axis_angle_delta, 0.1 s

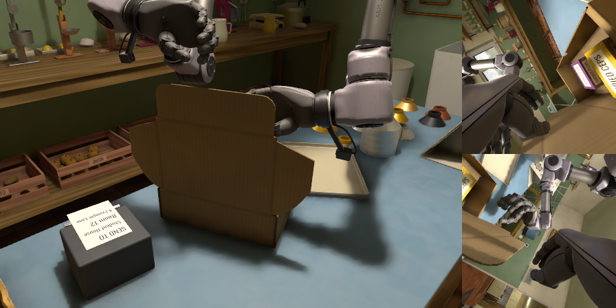R 527 -31 349, 75 62 -21, -64 77 0, 10, tips 15 35 124, 21 59 126, 5 60 125, -12 60 122, -31 61 110. L 461 31 202, 61 -76 -23, 79 62 6, 32, tips 15 -23 124, 23 -71 125, 5 -70 125, -13 -71 122, -33 -72 110. Base. Camera 1033 233 471, -82 -32 -46, -37 93 0

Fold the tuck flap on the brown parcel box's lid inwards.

right position: 0.2 0.1 0.1; rotation: 0.93 0.14 -0.34 0.4; gripper: 1.0; thumb: 0.0 0.0 0.0; index: 0.0 0.0 0.0; middle: 0.0 0.0 0.0; ring: 0.0 0.0 0.0
left position: 0.1 -0.1 0.2; rotation: 0.00 -0.91 -0.41 0.7; gripper: 3.3; thumb: 0.0 0.0 0.0; index: 0.0 0.0 0.0; middle: 0.0 -0.1 0.0; ring: 0.0 0.0 0.0; little: 0.0 0.0 0.0
base: 0.0 0.0 0.0
